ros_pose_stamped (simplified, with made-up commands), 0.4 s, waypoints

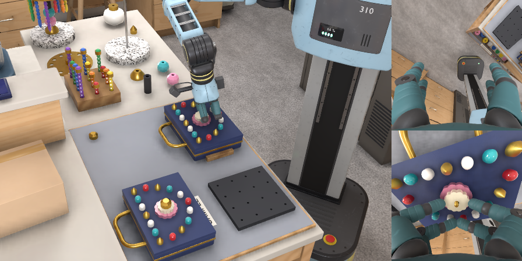R 394 -277 65, -10 14 -98, -80 -60 0, 32, tips 19 -24 109, 19 24 109, -19 6 108, -19 -6 108. L 474 234 343, 0 0 -100, 0 -100 0, 112, tips 19 66 131, 19 -66 131, -19 -66 131, -19 66 131. Base. Camera 1408 128 920, -71 -31 -64, -42 90 3
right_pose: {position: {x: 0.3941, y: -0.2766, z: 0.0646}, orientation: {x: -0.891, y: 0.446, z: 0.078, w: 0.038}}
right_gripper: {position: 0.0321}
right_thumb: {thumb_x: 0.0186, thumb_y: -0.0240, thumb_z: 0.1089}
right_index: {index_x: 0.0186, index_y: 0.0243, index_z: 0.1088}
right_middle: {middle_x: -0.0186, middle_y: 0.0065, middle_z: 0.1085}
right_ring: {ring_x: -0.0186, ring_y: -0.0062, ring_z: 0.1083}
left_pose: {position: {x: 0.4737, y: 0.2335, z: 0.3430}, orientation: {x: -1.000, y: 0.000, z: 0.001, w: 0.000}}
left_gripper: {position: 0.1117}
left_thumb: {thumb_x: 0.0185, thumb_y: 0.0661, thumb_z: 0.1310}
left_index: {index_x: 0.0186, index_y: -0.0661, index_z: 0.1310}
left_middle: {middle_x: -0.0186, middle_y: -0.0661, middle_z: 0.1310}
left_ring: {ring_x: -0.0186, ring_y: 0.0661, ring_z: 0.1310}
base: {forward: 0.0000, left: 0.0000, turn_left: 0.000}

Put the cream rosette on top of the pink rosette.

right_pose: {position: {x: 0.3940, y: -0.2765, z: 0.0640}, orientation: {x: -0.891, y: 0.446, z: 0.077, w: 0.038}}
right_gripper: {position: 0.0402}
right_thumb: {thumb_x: 0.0186, thumb_y: -0.0299, thumb_z: 0.1136}
right_index: {index_x: 0.0186, index_y: 0.0307, index_z: 0.1136}
right_middle: {middle_x: -0.0186, middle_y: 0.0174, middle_z: 0.1087}
right_ring: {ring_x: -0.0186, ring_y: -0.0167, ring_z: 0.1086}
left_pose: {position: {x: 0.4739, y: 0.2336, z: 0.3430}, orientation: {x: -1.000, y: 0.000, z: 0.001, w: -0.001}}
base: {forward: 0.0001, left: -0.0001, turn_left: 0.000}
